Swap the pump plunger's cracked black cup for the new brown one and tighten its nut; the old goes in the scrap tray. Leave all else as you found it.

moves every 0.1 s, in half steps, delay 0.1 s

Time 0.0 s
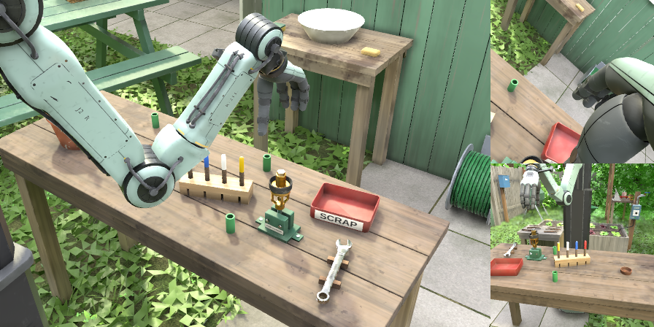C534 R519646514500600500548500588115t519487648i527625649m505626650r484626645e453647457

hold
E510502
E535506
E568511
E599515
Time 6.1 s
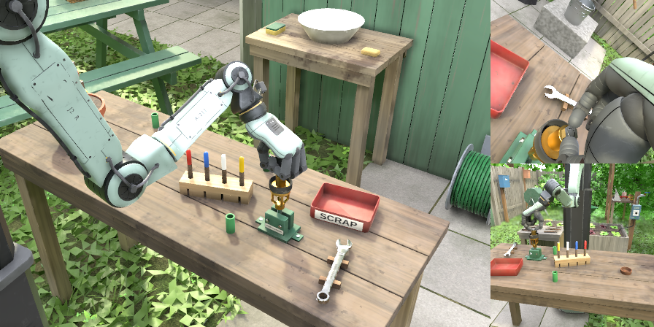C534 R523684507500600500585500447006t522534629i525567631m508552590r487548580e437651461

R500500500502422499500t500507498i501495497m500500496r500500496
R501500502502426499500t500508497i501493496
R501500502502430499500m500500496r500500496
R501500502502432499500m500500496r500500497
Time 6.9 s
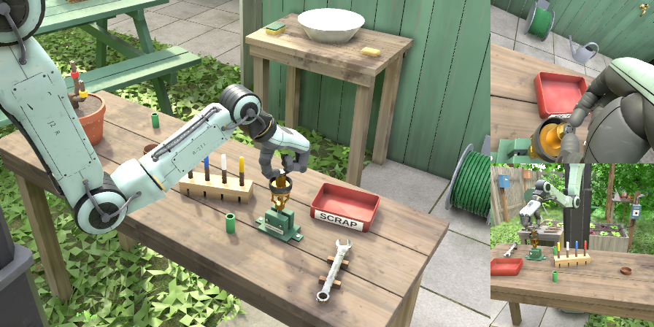C534 R524683507500600500586500551004t523537628i524568631m508552582r487548573e431655447

R499502498501430502500t500504498m500500497r500501497
R497502500500428500500
R497502500500426500500i502491495m500501498r500501498
R498502497501422502500
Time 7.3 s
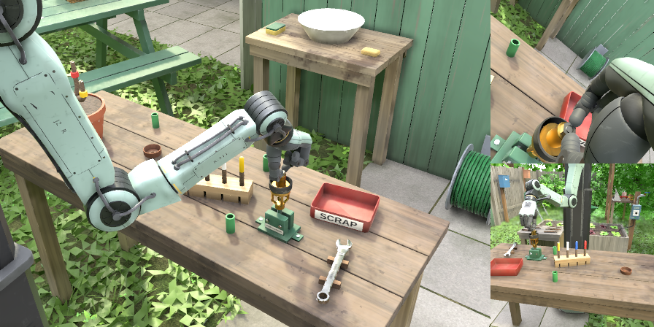C534 R525683508500600500549500587003t522538628i524569631m508552578r487550569e439653447

R498502497501418502500t500501499i501495497
R496502495498418501500t501500500i500499500m500499501r500499501
R496500495498436501500t501499500i499500500
R498500494501468502500t500498501
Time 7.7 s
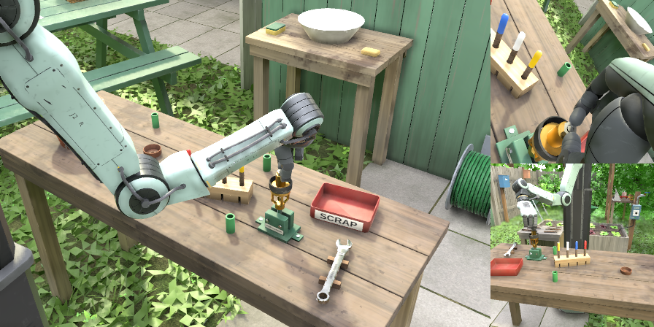C534 R524683509501600500491500600004t522539627i524570632m508553577r487550568e454648451

Rt500498500i500499499
Rt500498500i500499499
Rt500495500i500502499m500500501
Rt500494501i499508498m500500506r500499505
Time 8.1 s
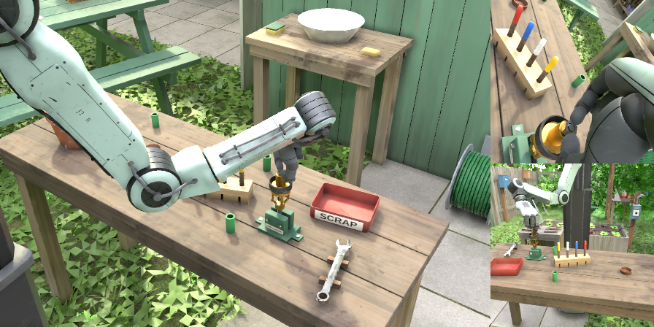C534 R524683508500600501477499597007t522536628i524573632m508552578r487549569e457646452

Rt500496501i499508498m500500507r500499507
Rt500500501m500500507r500499507
Rt500502500i500501500m500500506r500500505
Rt500502500i500498500r500500503
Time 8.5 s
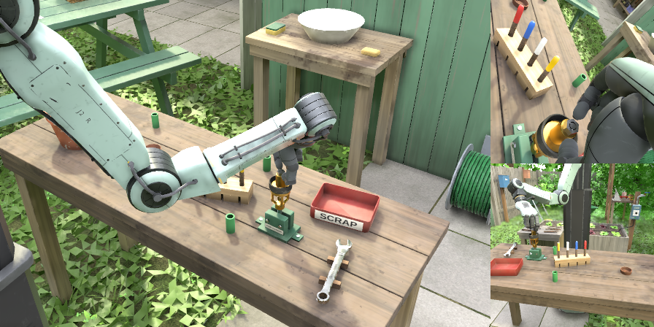C534 R524683508500600501477499597016t522532629i523582630m508552586r487548577e457646452

Rm500500503r500500502
hold
Rr500500501
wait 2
R498500501500536500500t500496500i499504500
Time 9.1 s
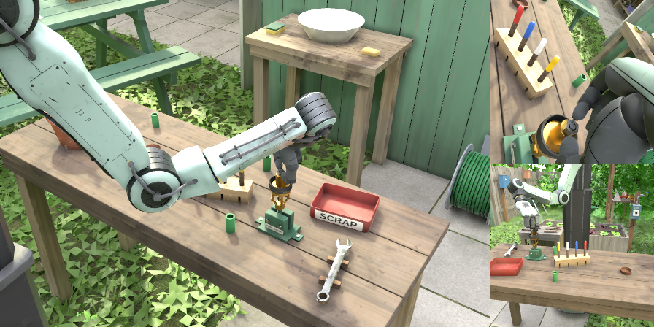C534 R524683508500600501477499597013t522533629i523580630m508552589r487548580e457646452

R498500504500570500500t500492500i499508500
R494498502500580500500t499490502i498510501
R496496501500580500500t498490505i498509505
R497498500500578500500
